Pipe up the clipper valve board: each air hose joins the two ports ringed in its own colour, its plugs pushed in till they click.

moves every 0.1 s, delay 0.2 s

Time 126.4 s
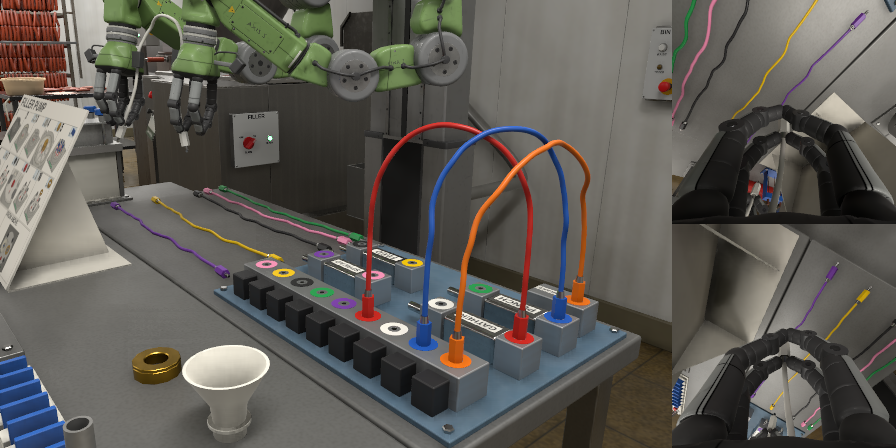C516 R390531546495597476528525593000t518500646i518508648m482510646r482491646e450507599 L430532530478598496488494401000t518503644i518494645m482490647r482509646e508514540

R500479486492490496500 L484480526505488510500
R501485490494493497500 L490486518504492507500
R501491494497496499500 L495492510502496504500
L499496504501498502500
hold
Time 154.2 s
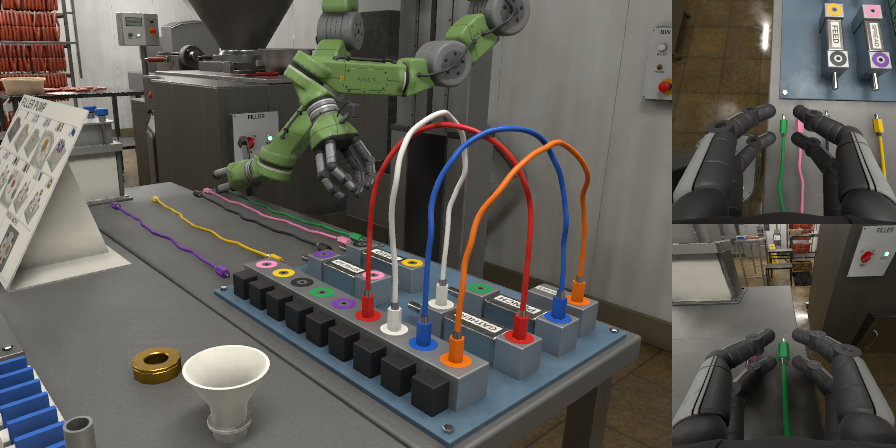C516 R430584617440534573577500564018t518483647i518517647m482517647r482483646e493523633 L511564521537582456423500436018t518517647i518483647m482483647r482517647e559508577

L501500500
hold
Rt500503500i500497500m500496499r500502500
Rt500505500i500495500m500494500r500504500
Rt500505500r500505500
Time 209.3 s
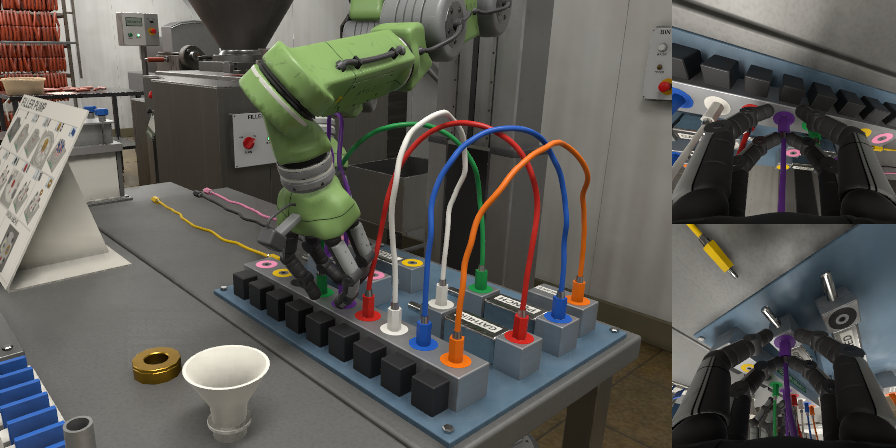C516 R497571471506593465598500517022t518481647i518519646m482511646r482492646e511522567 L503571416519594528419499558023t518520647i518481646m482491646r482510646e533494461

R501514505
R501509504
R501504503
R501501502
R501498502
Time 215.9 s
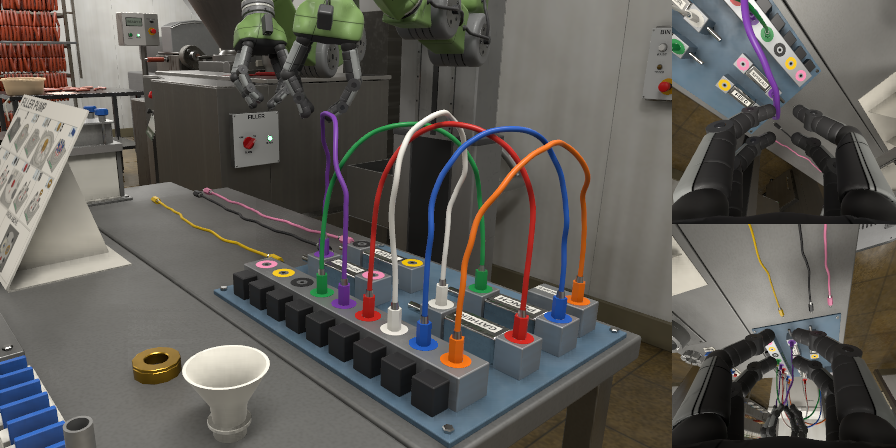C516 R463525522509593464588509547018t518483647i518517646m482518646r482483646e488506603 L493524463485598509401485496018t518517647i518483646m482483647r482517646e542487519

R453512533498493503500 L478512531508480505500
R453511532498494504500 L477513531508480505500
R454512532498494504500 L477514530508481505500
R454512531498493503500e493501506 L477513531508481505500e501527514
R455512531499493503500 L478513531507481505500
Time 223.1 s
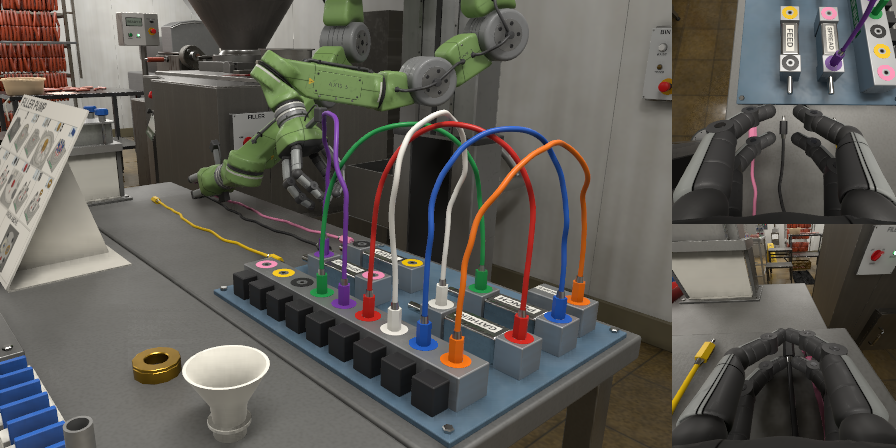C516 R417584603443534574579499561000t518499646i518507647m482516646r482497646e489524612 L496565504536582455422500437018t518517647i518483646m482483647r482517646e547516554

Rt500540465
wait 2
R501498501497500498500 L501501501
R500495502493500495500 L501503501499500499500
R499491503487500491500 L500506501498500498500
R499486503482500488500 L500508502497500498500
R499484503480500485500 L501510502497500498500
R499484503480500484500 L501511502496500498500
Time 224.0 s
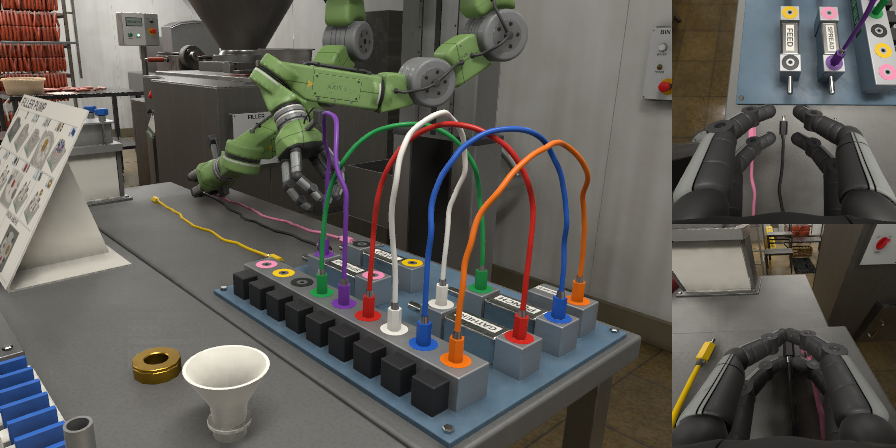C516 R417582603447549569579500561000t518499646i518507647m482516646r482497646e492522620 L496567504538580454422501437018t518517647i518483646m482483647r482517646e547517554

R498485502481500486500 L500512502495500496500
R498488501484500489500 L499513502492500494500
R499492501490500492500 L497514503488500491500
R500496501495500496500 L497516504483500487500
L497517505481500485500
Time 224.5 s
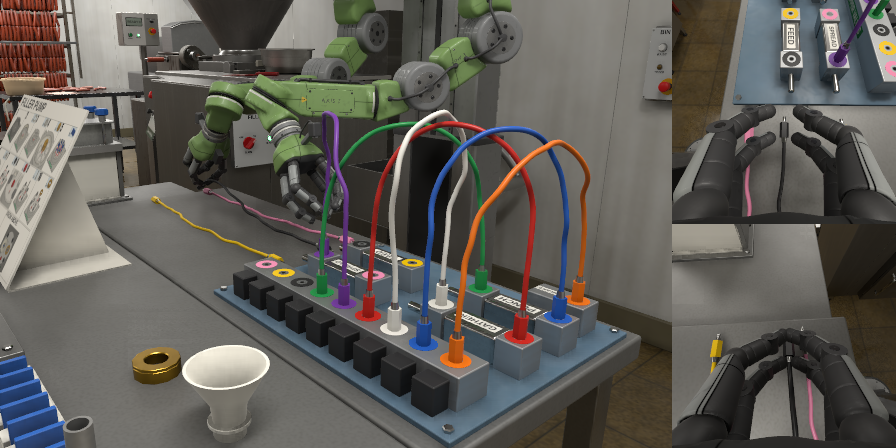C516 R416576603463580547579500562000t518499646i518507647m482516646r482497646e495517627 L496573505544572446422500437018t518517647i518483646m482483647r482517646e542520555

L497517506480500485500
L498516505484500487500
L499514503488500491500
L500511501494500496500
L501509501498501499500
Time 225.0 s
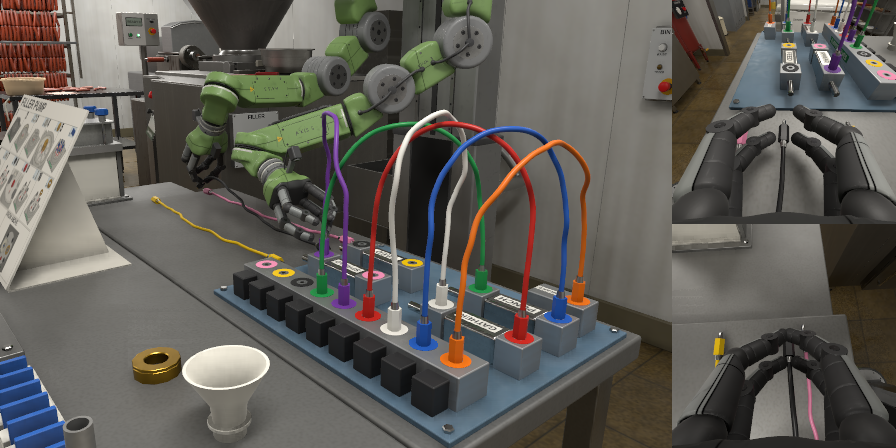C516 R416576603464582545579500562000t518499646i518507647m482516646r482497646e495517627 L494580507559538429423500436018t518517647i518483646m482483647r482517646e524520556

L502506501
L502504500
hold
hold
hold
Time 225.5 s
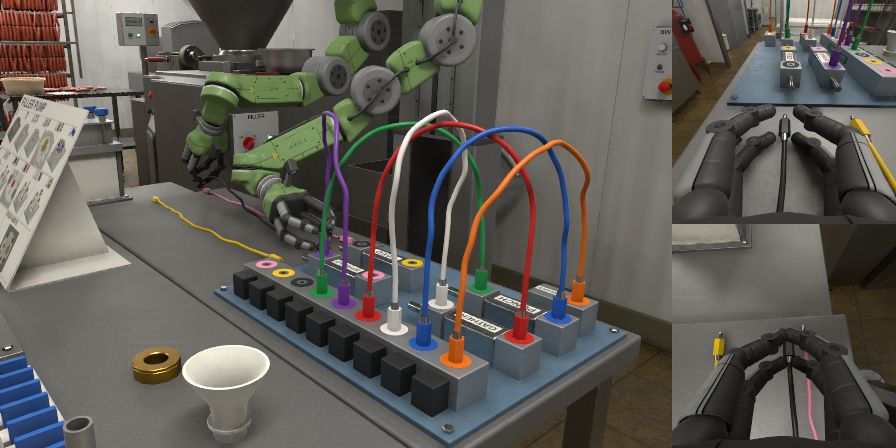C516 R416576603464582545579500562000t518499646i518507647m482516646r482497646e495517627 L494584507559534427422500437018t518517647i518483646m482482647r482517646e522521557

hold
Lm500501500
R502500499
Lm500502500
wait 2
Lt500495500i500504500m500506500r500496500
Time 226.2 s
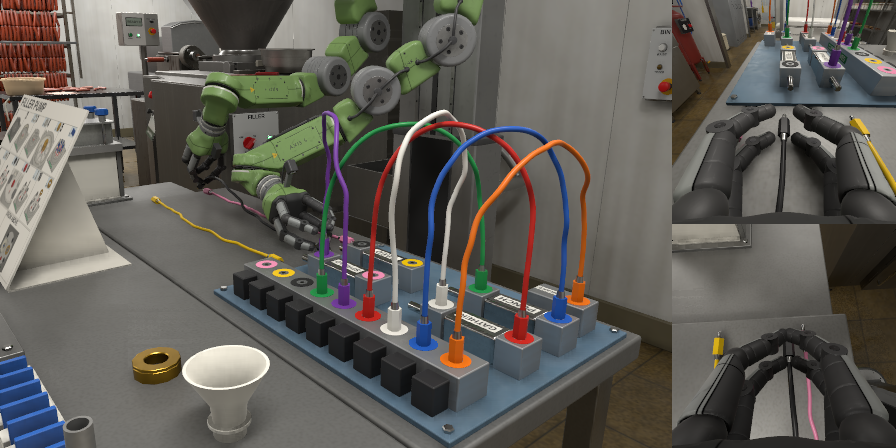C516 R416576603464582545579500562000t518499646i518507647m482516646r482497646e495517627 L494584507559534427422500437018t518517647i518483646m482482647r482517646e522521557

hold
Lt500495500i500505500r500495500
Lt500495500i500505500m500507499r500495500
Lt500495500i500505500m500507499r500495500
Lt500495500i500505500m500507499r500495500
Lt500495500i500505500m500507499r500495500
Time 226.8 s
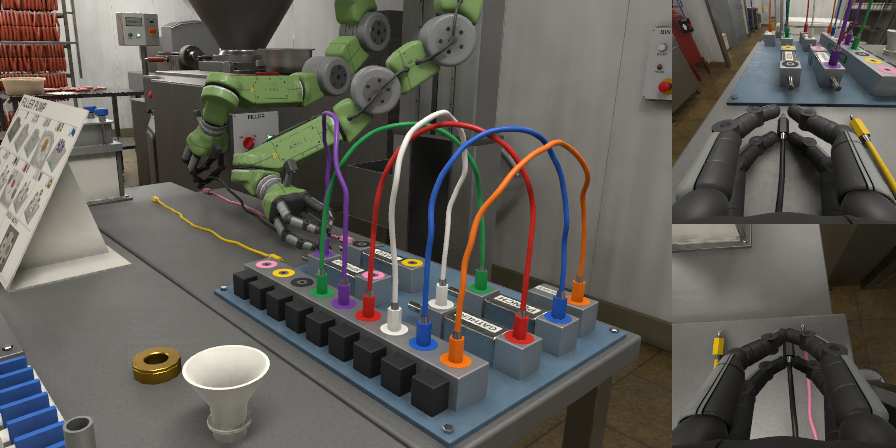C516 R416576603464582545579500562000t518499646i518507647m482516646r482497646e495517627 L494584507559534427422500437004t518509647i518489647m482487648r482511647e522521557

Li500505500m500502499r500499500
Lt500496498i500506497m500510496r500492496
Lt500483490i500525485m500529484r500473484
Lt500486492i500520489m500524488r500478489
Lt500474483i500536475m500540473r500462474
Lt500463470i500549453m500553451r500449452
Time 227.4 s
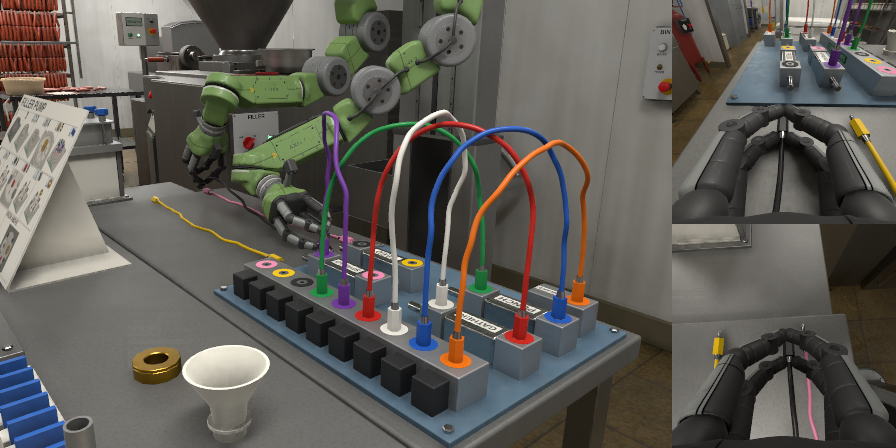C516 R416576603464582545579500562000t518499646i518507647m482516646r482497646e495517627 L494584507559534427422500437000t518504646i518494646m482489647r482508646e522521557

R501499499500500499500 L501499500501499501500t500462467i500550449m500555446r500447447
R502498499499500499500 L501497501504500503500t500462468m500555447
R502495498498500499500 L500492501508500506500i500550450r500447448
R504492497497500498500 L500486502512500510500t500463469i500550450
R505490496496500497500 L500481503516500513500
R506490495496500497500 L500478504519500515500
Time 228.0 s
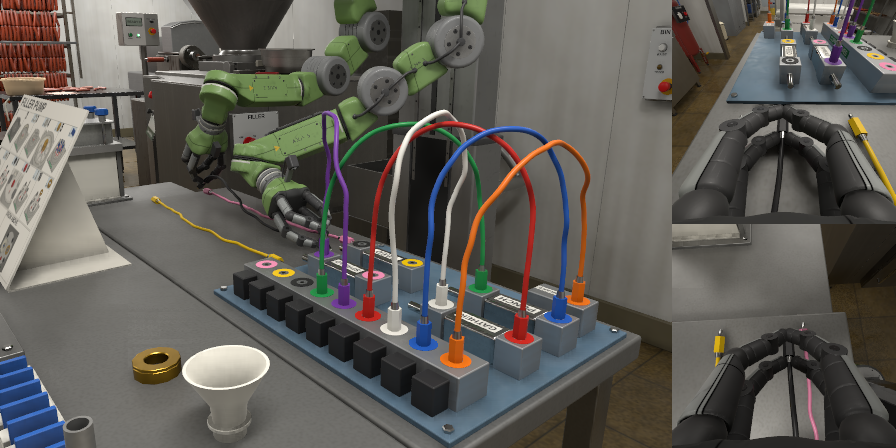C516 R417575602466584543579500562000t518499646i518507647m482516646r482497646e495517627 L493581507556546431422500437000t518503645i518494645m482489647r482508646e529521556

R505489495495499497500 L498477504521500517500
R505490495495499496500 L497478503521500517500
R504489494495499496500 L496478505520498517500
R502486493494499496500 L495477508518496516500
R498482493493498497500 L492476513514492516500
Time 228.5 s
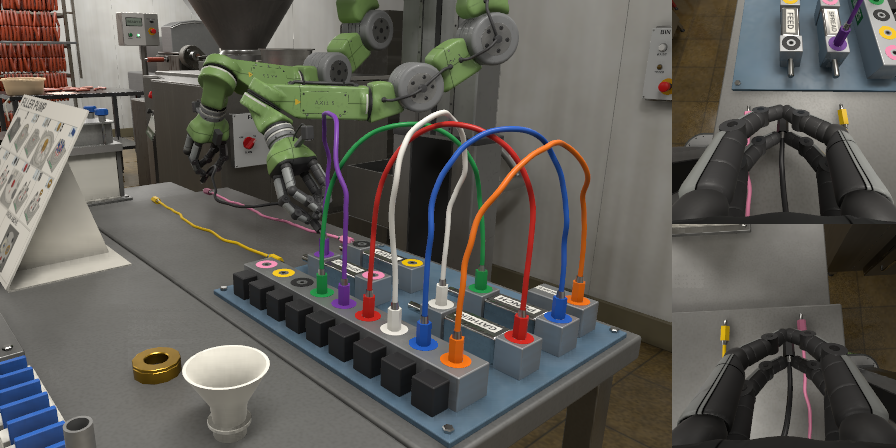C516 R419569599472589535578500563000t518499646i518507647m482516646r482497646e495514628 L491570511534584458423499436000t518503645i518494645m482489647r482508646e544519554

R495479492492497497500 L490475518510487516500
R492475490491497498500 L487474523507482516500
R489473490490496498500e496496498 L485473526505479515500e498486501
R488472489490496498500e490497495 L484473528505478514500e498484502
R487471489490496498500e492499496 L483473529504477514500e499484502
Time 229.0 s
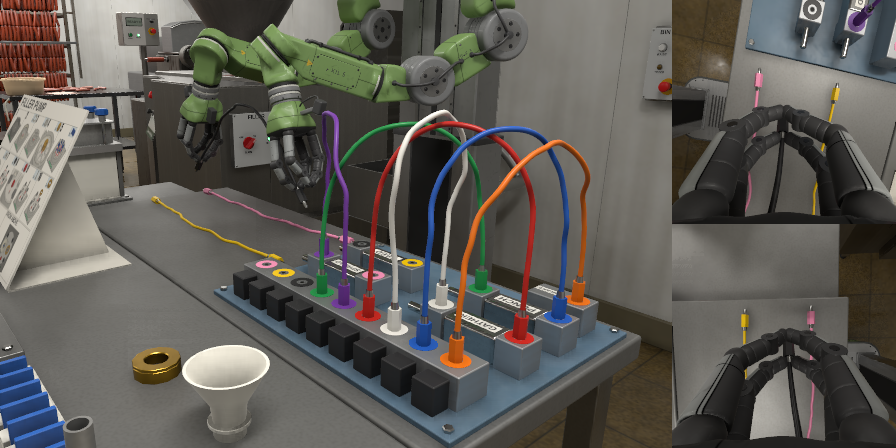C516 R416558594474594520575506566000t518499646i518507647m482516646r482497646e493511627 L484558521517596477442491419000t518503645i518494645m482489647r482508646e547515554

R487472488490496498500e493500497 L483473529504477514500e500488503
R487472489490495498500e492500497 L483472529504477515500e500491503
R487471488489495498500e483493494 L483473529505477515500e500496504
R488471488489496498500 L483474529504477515500e497499504
R488471488490496498500 L482472529504478515500e496499505
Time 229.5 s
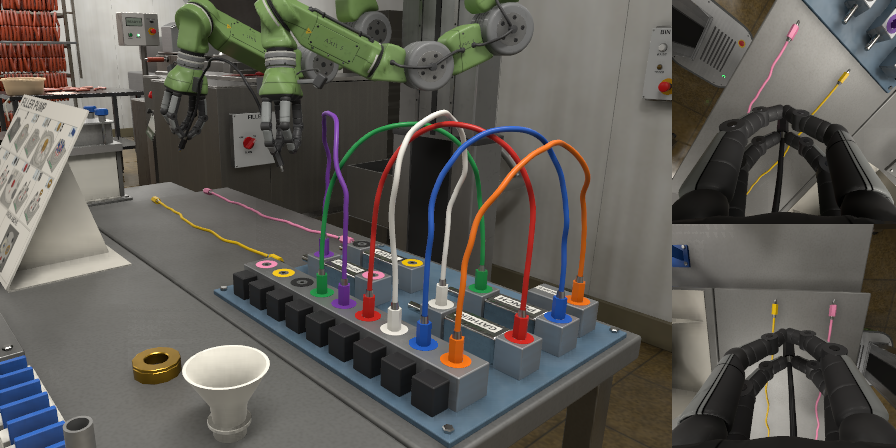C516 R408543586477597498569517570000t518499646i518507647m482516646r482497646e486509624 L473543537497599488487487402000t518503645i518494645m482489647r482508646e547509556

R488472489490496498500 L482473530504478515500e495500505
R487471488490495498500 L481473530505477515500e494499506
R488472488489495498500 L481474531505477514500e493499507
R488471488489496499500 L480473531504478515500
R488472489489496499500 L480473530504477515500
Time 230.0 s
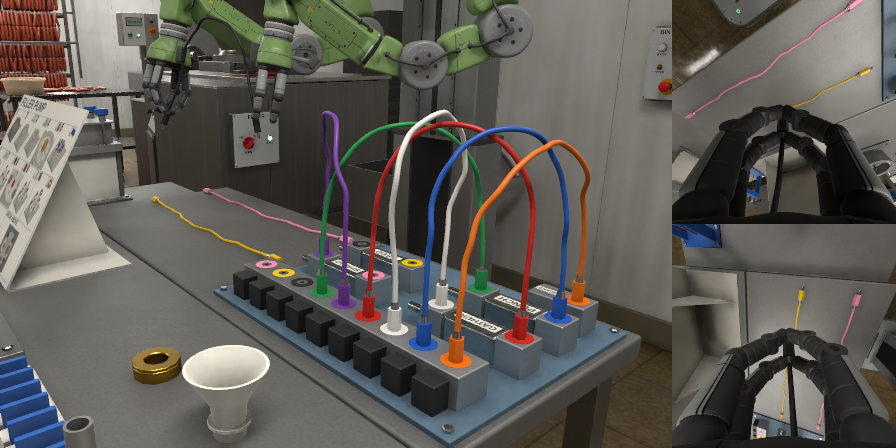C516 R401528579482596479564528571000t518499646i518507647m482516646r482497646e476503622 L462529553475596489529496405000t518503645i518494645m482489647r482508646e544508559

R488471489490496499500 L480472530504477515500
R488471488490495498500 L480472530504477515500
R488473488490496498500 L480474529504479515500
R489476489491496499500 L482476526504481513500
R493481492492497499500 L486481520503485510500
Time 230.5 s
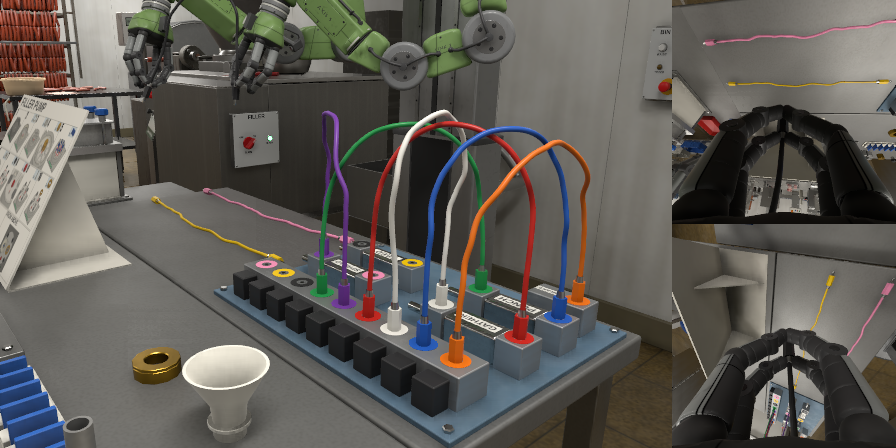C516 R395515573487592462560537570000t518499646i518507647m482516646r482497646e466496620 L451516567458589481561512422000t518503645i518494645m482489647r482508646e536509566

R496486494494498500500 L492487513502490507500
R499492497497499500500 L497492507501494505500
hold
hold
R502499499
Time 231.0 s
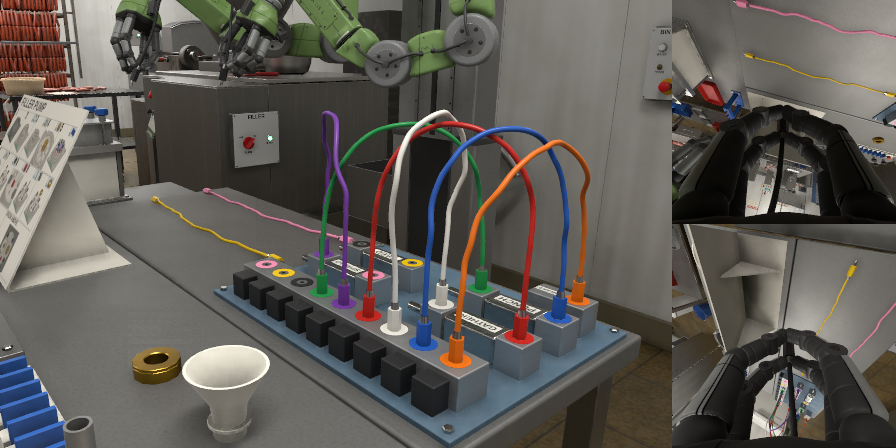C516 R392509570490588454558542569000t518499646i518507647m482516646r482497646e461494620 L446510573452584476571522434000t518503645i518494645m482489647r482508646e531509571

L501500500
hold
hold
hold
Lt500494495i500522486
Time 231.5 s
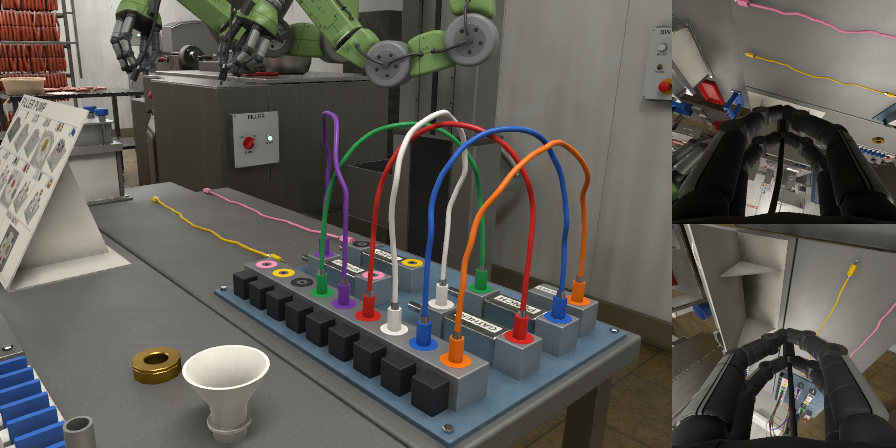C516 R392509570490588454558543569000t518499646i518507647m482516646r482497646e461494620 L446510573452584476571522433000t518503645i518494645m482489647r482508646e531509571

Lt500517502i500486501
hold
hold
hold
hold
hold
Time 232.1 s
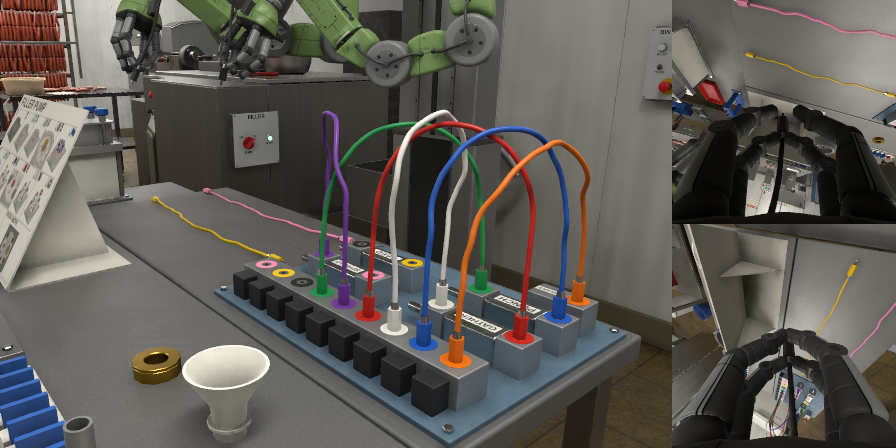C516 R392509570490588454558543569000t518499646i518507647m482516646r482497646e461494620 L446510573452584476571522433022t518519647i518481646m482489647r482508646e531509571

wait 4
L502499499
hold
hold
hold
Rt500512490i500473481
Rt500482501i500511499
hold
Rt500486501i500514501
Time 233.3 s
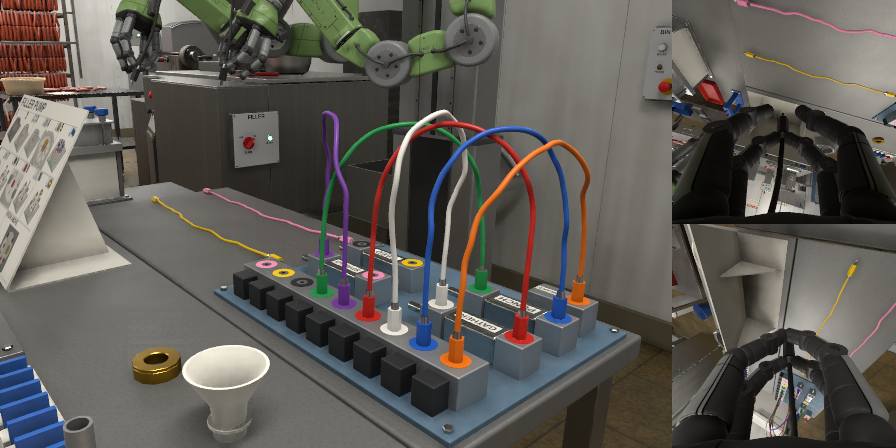C516 R392509570490588454558543569000t518495645i518506645m482516646r482497646e461494620 L446510573452584476571522433023t518520647i518481646m482489647r482508646e531509570

hold
hold
hold
hold
hold
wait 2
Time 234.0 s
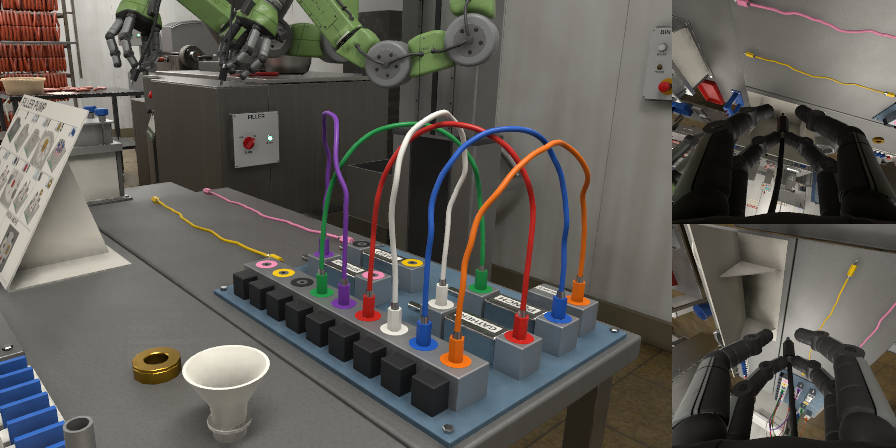C516 R392509570490588454558543569023t518481646i518520646m482516646r482497646e461494620 L446510573452584476571522433023t518520647i518481646m482489647r482508646e531509570

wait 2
B500500502
B501499508
B503498518
L502499499 B505498528
R501499499 B506498538
B508498547
B509497555
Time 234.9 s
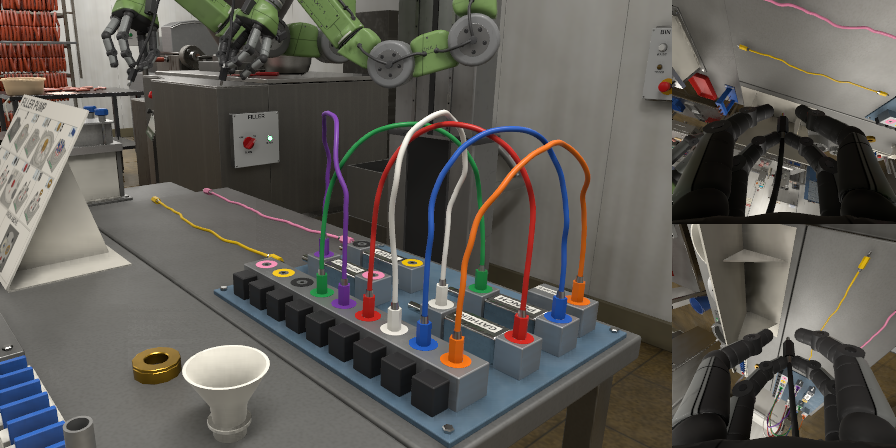C516 R394509555494588453552543574023t518481646i518520646m482516646r482497646e459494613 L448510563454584472577522440023t518520647i518481646m482489647r482508646e533509569

B511496561
B511496568
B512496574
B513496578
B514495582
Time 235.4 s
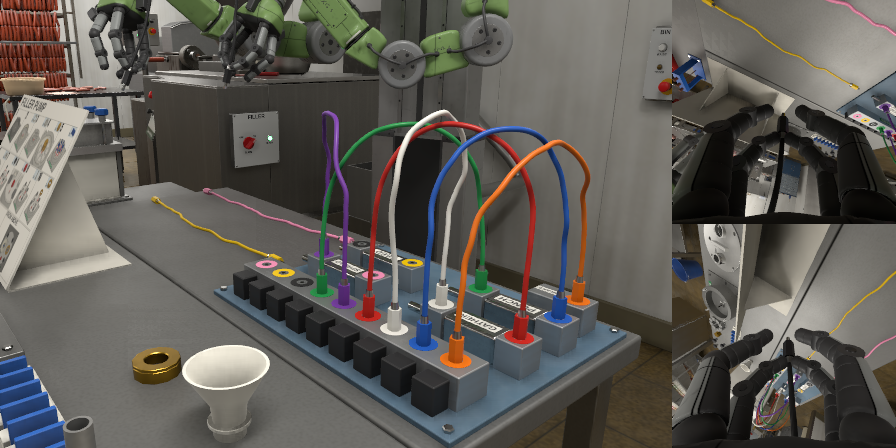C516 R406509517505588453533542584023t518481646i518520646m482516646r482497646e455494590 L456510538462584462589522460023t518520647i518481646m482489647r482508646e537509563

B514496584
B514496585
B514496584
B514495583
B513495580
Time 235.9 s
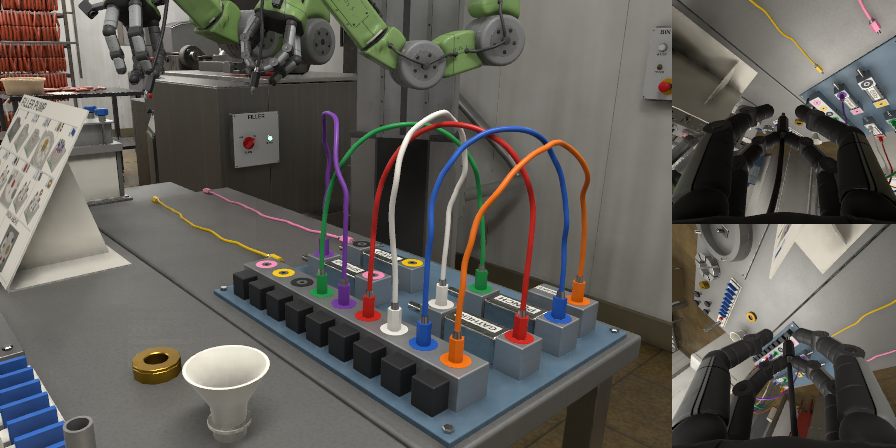C516 R431509478518588457508542590023t518481646i518520646m482516646r482497646e459494559 L473510512474584453597522486023t518520647i518481646m482489647r482508646e545509558

B513496577
R501499502 B512496572
B511496566
B510497559
B509497551
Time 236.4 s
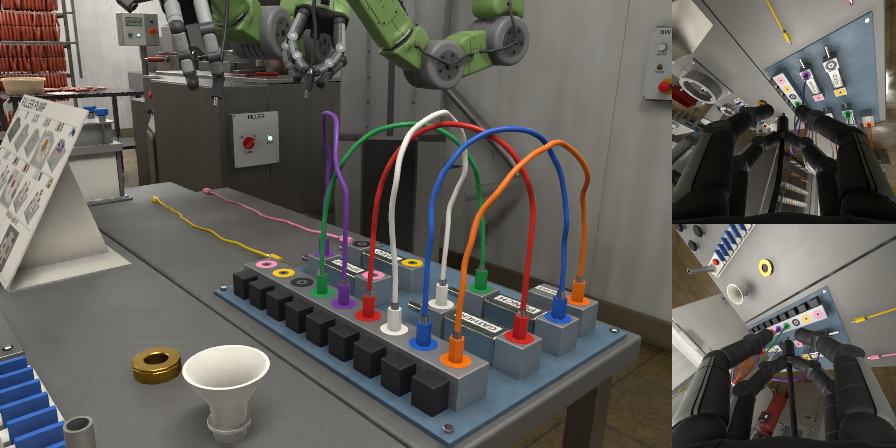C516 R464509449529588463484542589023t518481646i518520646m482516646r482497646e470494534 L496510492488584448597522513023t518520647i518481646m482489647r482508646e553509556

B507498542
B505498534
B504499525
B502499515
hold
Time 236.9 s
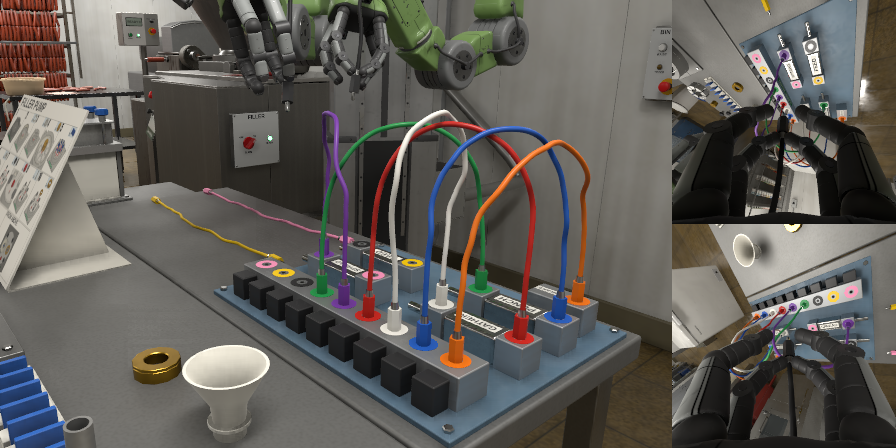C516 R486509437534588468471542586023t518481646i518520646m482516646r482497646e478494521 L511510484495584447594522527023t518520647i518481646m482489647r482508646e557509556

hold
hold
hold
hold
hold
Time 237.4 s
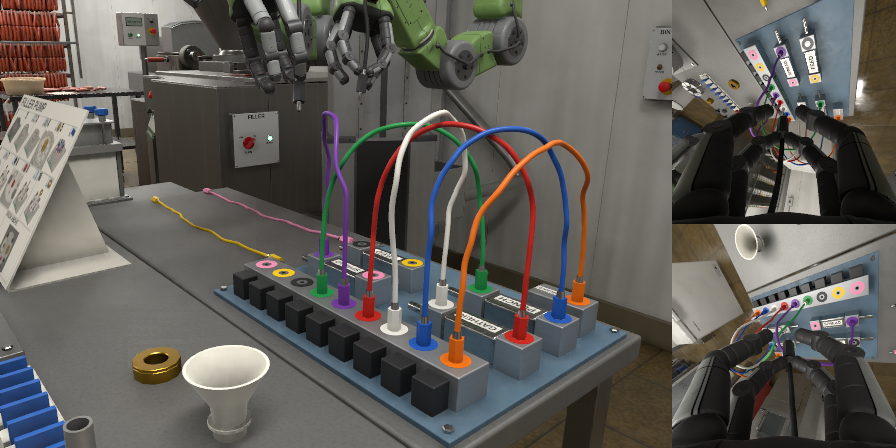C516 R487509436534588468470543585023t518481646i518520646m482516646r482497646e479494521 L512510484496584446594522527023t518520647i518481646m482489647r482508646e557509556

R501505501502500500500 L501506501501500500500
R501514501504500500500 L501514502502500499500
R501527500508500500500 L500526503504500497500
R501538499511500501500 L500536503505500496500
R501548499513500501500 L500547503507500495500
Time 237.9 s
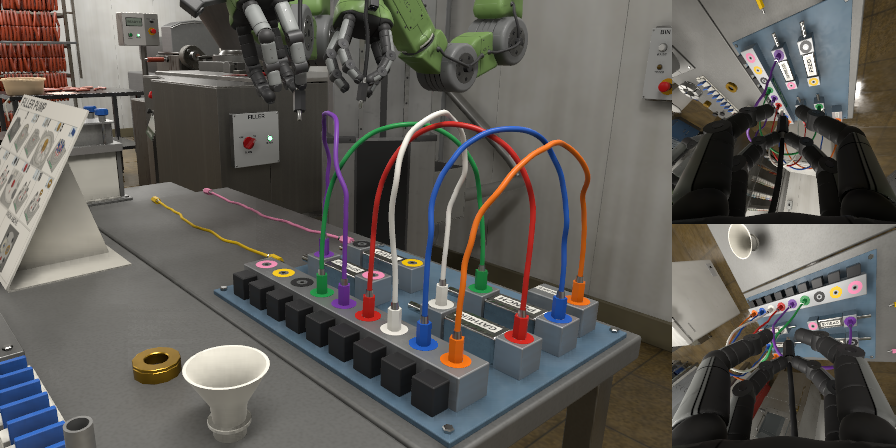C516 R487515436534590473470537588023t518481646i518520646m482516646r482497646e479495519 L512516484498586449594519528023t518520647i518481646m482489647r482508646e558511556

R501554499515500501500 L500553503508500495500
R501557499516500501500 L501555503508500495500
R501556498515500501500 L501554503508500495500
R501553499513501500500 L500551504507500496500
R501547500510501500500 L500547504505501497500
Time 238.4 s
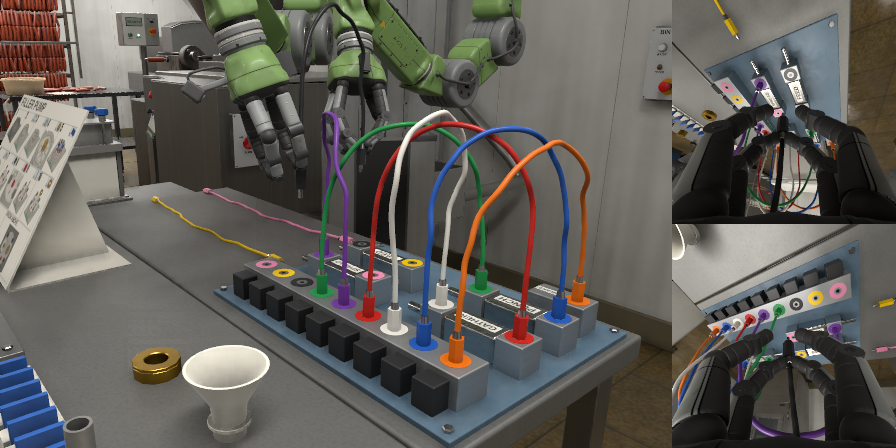C516 R487546435533594501470509595023t518481646i518520646m482516646r482497646e479498511 L512546485507593463595505530023t518520647i518481646m482489647r482508646e559519557

R500539501506500501500 L500539503503501498500
R501531502503500501500 L501531503
R501520502 L501520502
R501511502 L501512502
R500503501 L501504501
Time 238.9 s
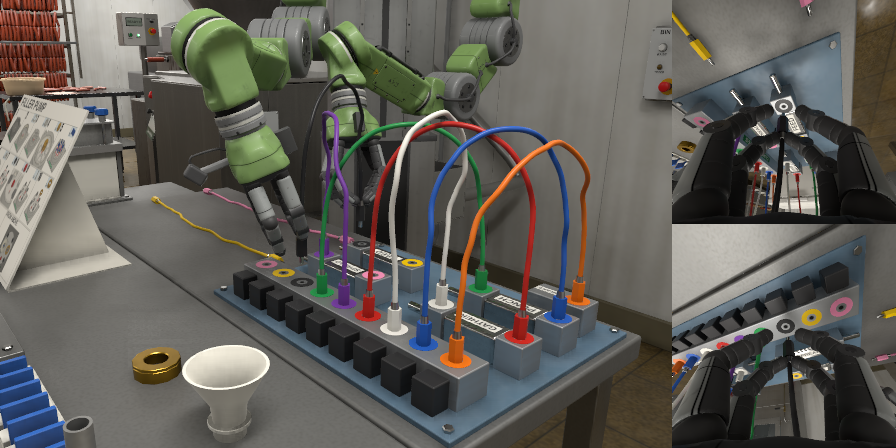C516 R487564435532594510470500595023t518481646i518520646m482516646r482497646e479502506 L512563486509594467595501530023t518520647i518481646m482489647r482508646e560525558

R501501501 L501501501
hold
hold
hold
R500500501 L501500500
R501501501 L502501499
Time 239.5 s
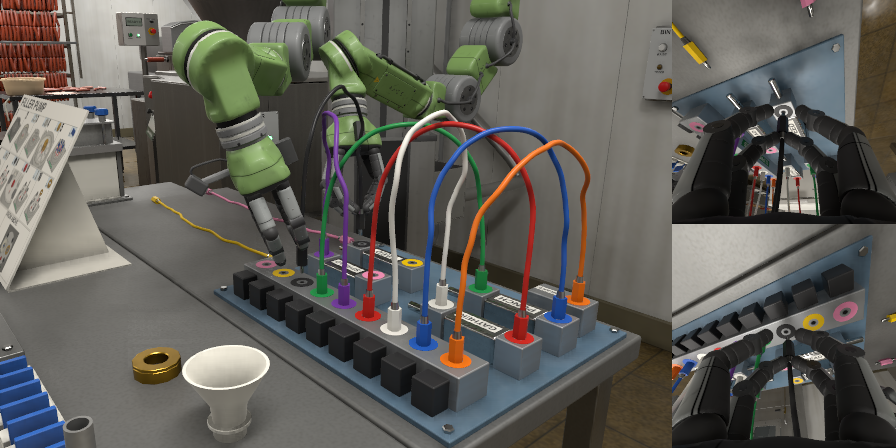C516 R487564435532594510470501595023t518481646i518520646m482516646r482497646e479502506 L512564486509594467595501530023t518520647i518481646m482489647r482508646e561525558

R501502500 L502502498
R501503499 L502503497
R501504500 L502504497
R501505501 L502505497
R501505501 L501505499500500500500
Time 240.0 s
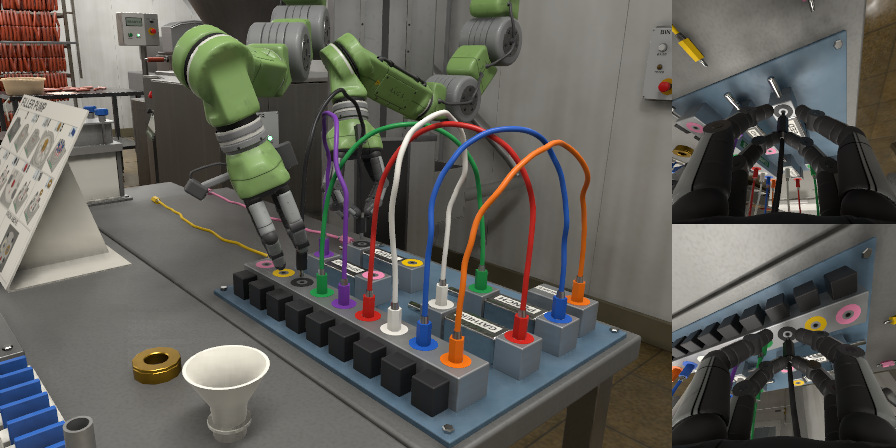C516 R487566434532594510470501595023t518481646i518520646m482516646r482497646e479503505 L512566484509594467595501530023t518520647i518481646m482489647r482508646e561526557

R501505501 L501505501
R501504501 L501504502
R501503501 L501503501
L501503501
hold
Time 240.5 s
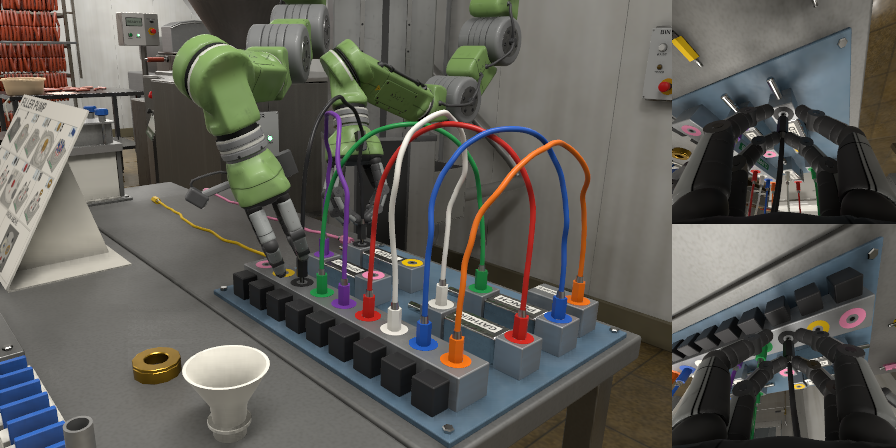C516 R487568434533594509470501595023t518481646i518520646m482516646r482497646e479503504 L512568484509594466595501530023t518520647i518481646m482489647r482508646e561526557

hold
L501503501
R500504502 L501504501
L502506501
R501504502 L502509501
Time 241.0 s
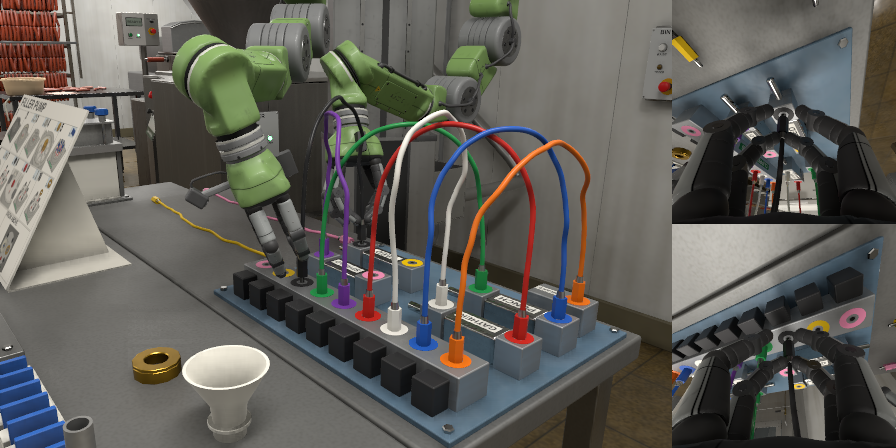C516 R487568434533594510470501595023t518481646i518520646m482516646r482497646e478503504 L512569484509594466595501530023t518520647i518481646m482489647r482508646e561526557

L502512502
L502516503
L502518503502500500500
L502516502
hold
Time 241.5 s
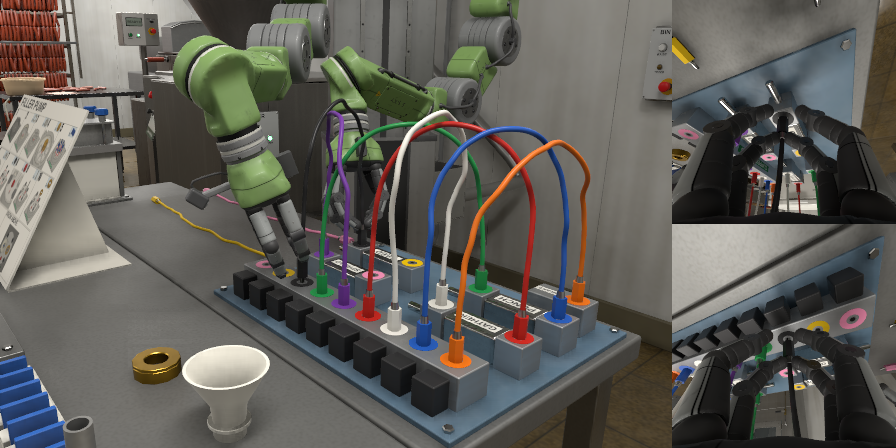C516 R487569434533594509470501595023t518481646i518520646m482516646r482497646e478503504 L512571484509593465595502530023t518520647i518481646m482489647r482508646e561527558

R500504501
R500507501 L502512502
R500511501 L502509502
R500514502 L502504501
R500517503 L501500500
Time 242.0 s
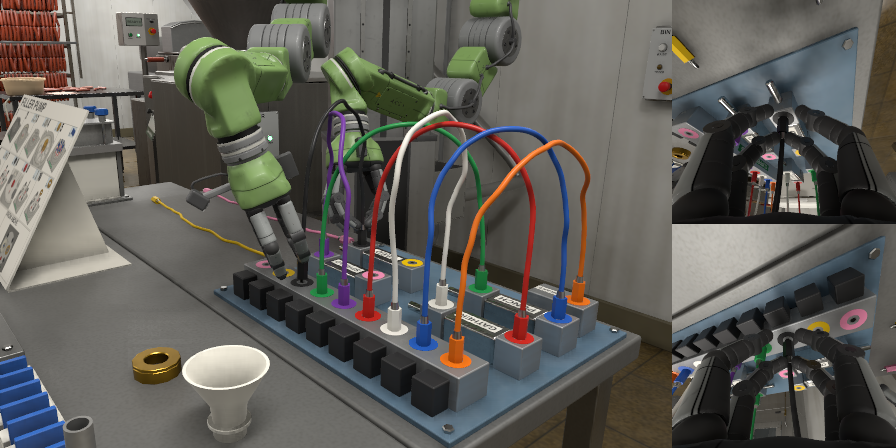C516 R487570434533594509470501595023t518481646i518520646m482516646r482497646e478504504 L512571484509593465595502530023t518520647i518481646m482489647r482508646e561527558

R500517503 L501499500
R500515504 L501498500
L500497500
R501513504
R501509503 L500498500
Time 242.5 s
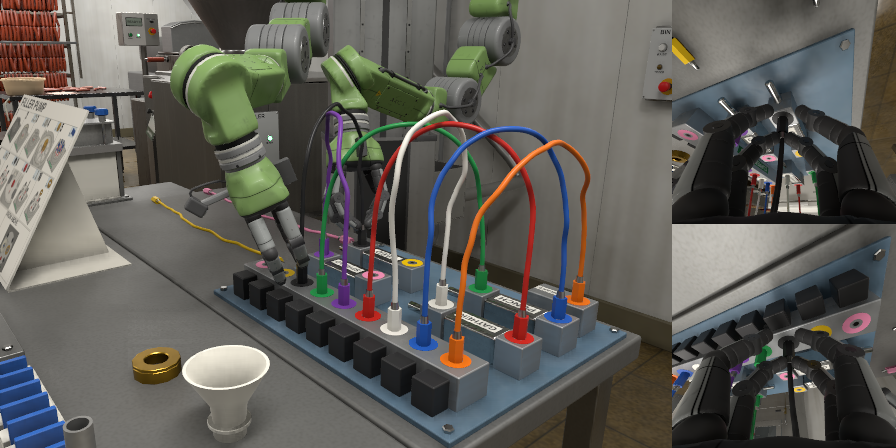C516 R487571434534594510470501595023t518481646i518520646m482516646r482497646e478504503 L512571484509594467595501530023t518520647i518481646m482489647r482508646e561527557

R501504502
R501500502
R501497501
hold
R501497501
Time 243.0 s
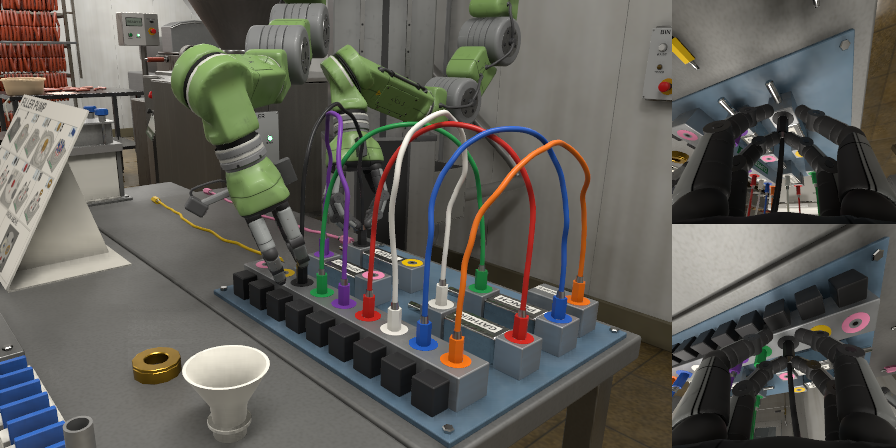C516 R487571434533594510470500595023t518481646i518520646m482516646r482497646e478504504 L512570484509594467595501530023t518520647i518481646m482489647r482508646e561527557

hold
hold
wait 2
R501496501
R501495501
R501496501
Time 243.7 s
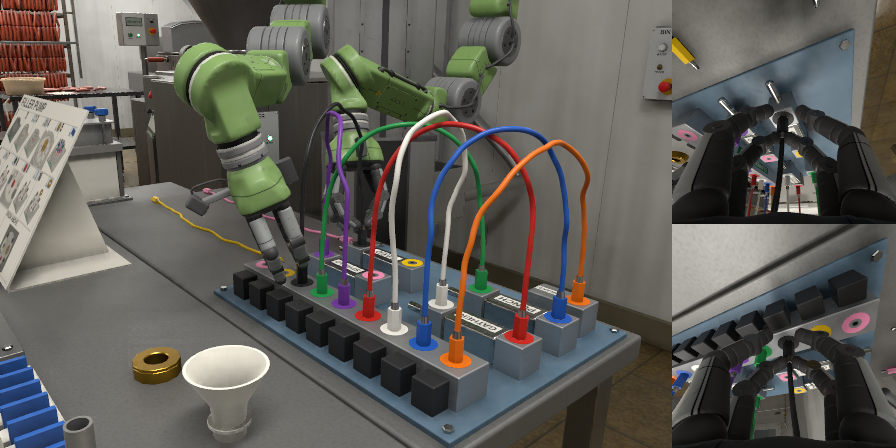C516 R487571434532594510470500595023t518481646i518520646m482516646r482497646e479504505 L512570484509594467595501530023t518520647i518481646m482489647r482508646e561527557

hold
hold
Rt500502500i500497500m500478490r500521483 Lt500497500i500502500m500526484r500476485
Rm500502500r500481500 Lm500491499r500513500
R501498501r500478500 L501499501i500502500m500490499r500514500
R501499501r500477501 Lm500489500r500515500
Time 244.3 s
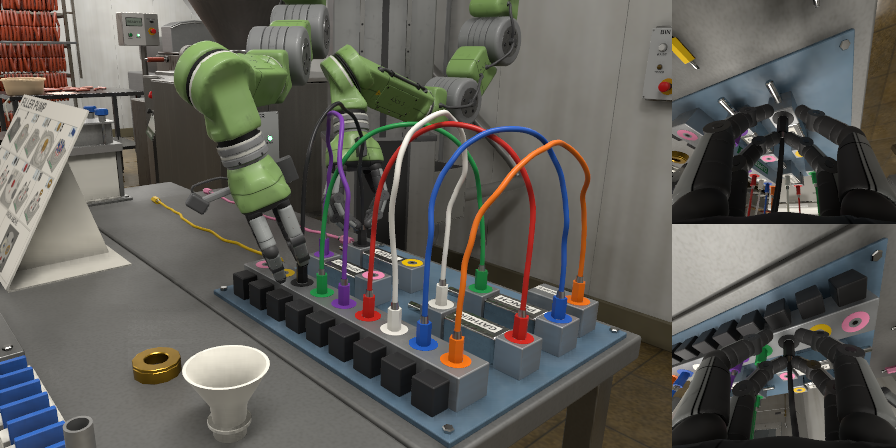C516 R487570434532594509470501595021t518482646i518519646m482516646r482496646e479504505 L512570484509594467595501530021t518518647i518481646m482489647r482508646e561527557

R500499502r500492501 L501499503m500495501r500507501
R499496502r500503501 L501496503m500501501r500499501
R498487501r500507501 L500488504r500496500
R496478501m500499500 L500478506m500503500r500496500
R496467501497500500500 L499467507498500501500
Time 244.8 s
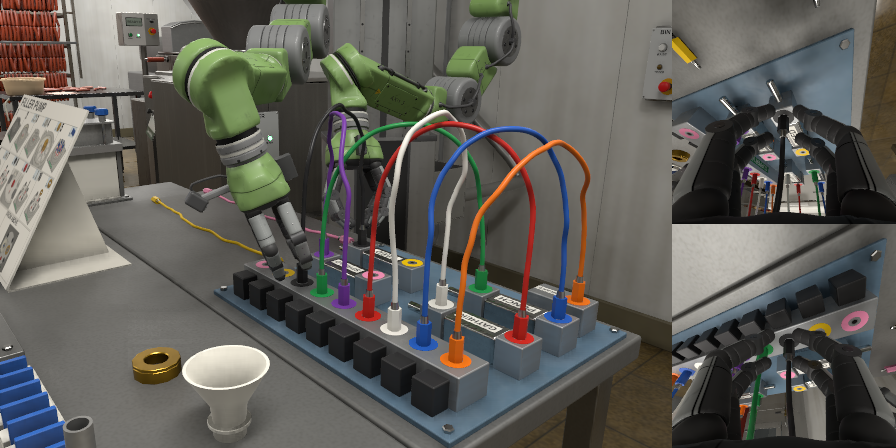C516 R487568434532594509470501595018t518483646i518517646m482518646r482480647e478503504 L512568484509594467595501530018t518517647i518483646m482481647r482520647e561526557

R496457503494500500500 L500459507497500502500
R498450505491500500500 L500452506496500503500
R499445506488500500500 L500447505494500504500
R500443506487500499500 L500444504493500504500
R500441506486499499500 L501443503493499504500
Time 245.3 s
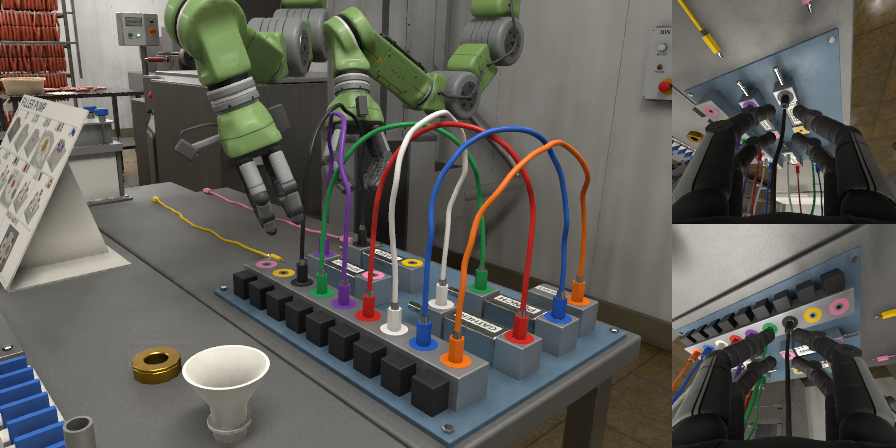C516 R485549434532595499470511595018t518483646i518517646m482517646r482483647e478500511 L511549486505592462595507529018t518517647i518483646m482483647r482517647e560522558

R500444506487499500500 L501447503494499504500
R500450506488500500500 L500452502494500504500
R501461505490500499500 L500462502495500503500
R501473504493500499500 L501473502497500502500
R501484502 L501485501498500501500
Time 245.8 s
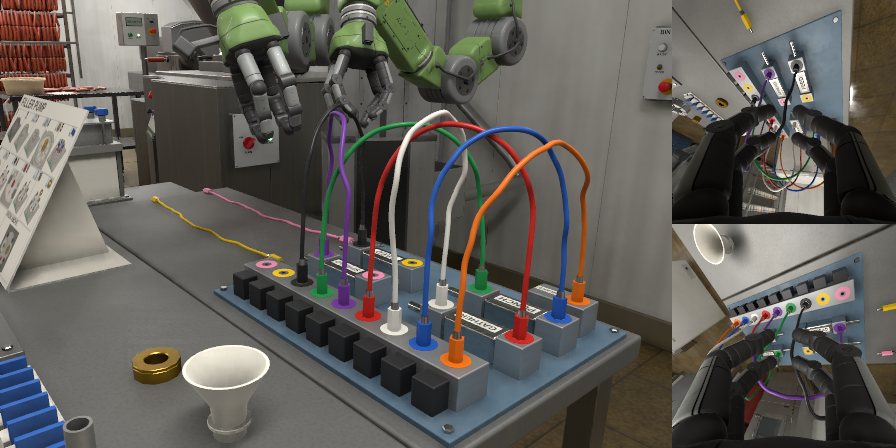C516 R484520436533591477470533589018t518483646i518517646m482517646r482483647e478497519 L511522487499587451594517528018t518517647i518483646m482483647r482517647e558514557

R501493501499500500500e500493501 L501494501
hold
hold
hold
hold
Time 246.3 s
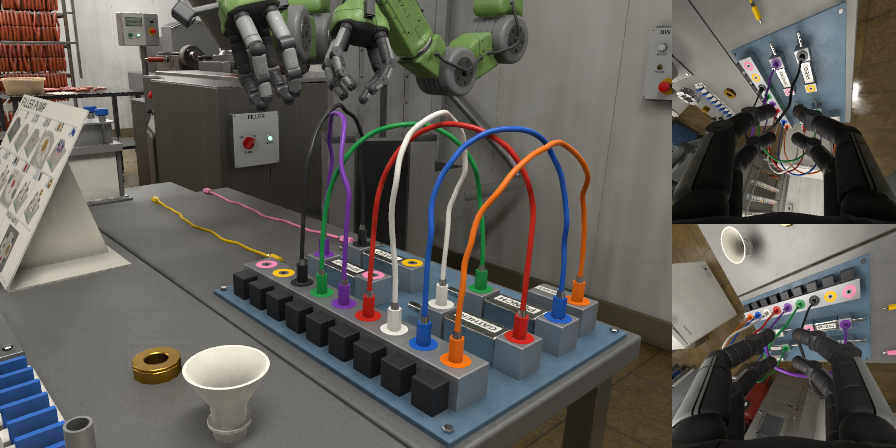C516 R484515436534590473471538588018t518483646i518517646m482517646r482483647e478495520 L511517487497586450594519528018t518517647i518483646m482483647r482517647e558512557

hold
R501500502
hold
R501500502
hold
hold
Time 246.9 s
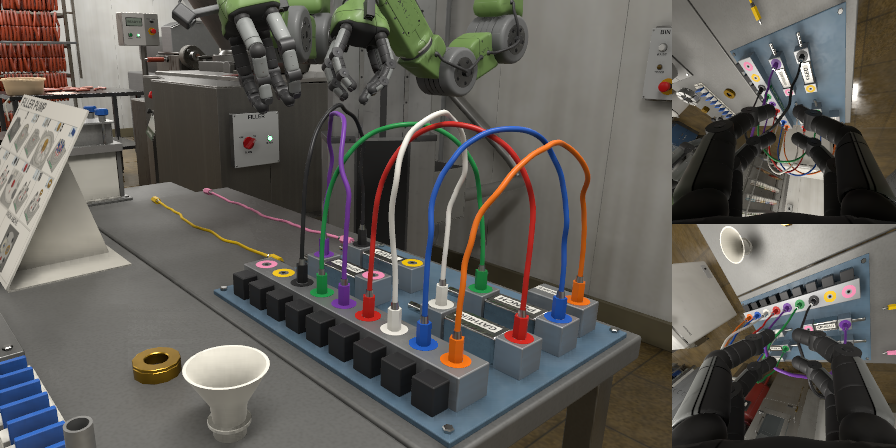C516 R484515437534590473471538588018t518483646i518517646m482517646r482483647e478495520 L511517487497586450594519528018t518517647i518483646m482483647r482517647e558512557

hold
B498500495
B495500485
B491501474
B487502464
B484502454
B481502444
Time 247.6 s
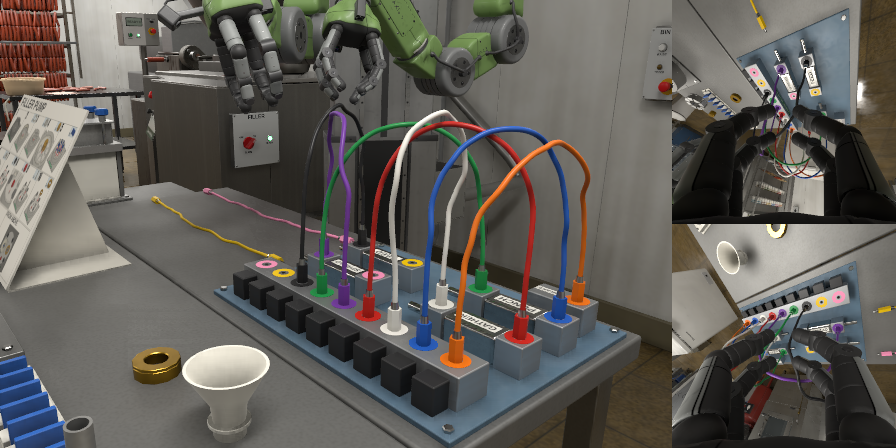C516 R472516445531590470478537590018t518483646i518517646m482517646r482483647e473495528 L502517493493586450596519520018t518517647i518483646m482483647r482517647e555512559

B478502436
B475503430
B474504425
B473504421
B472504418
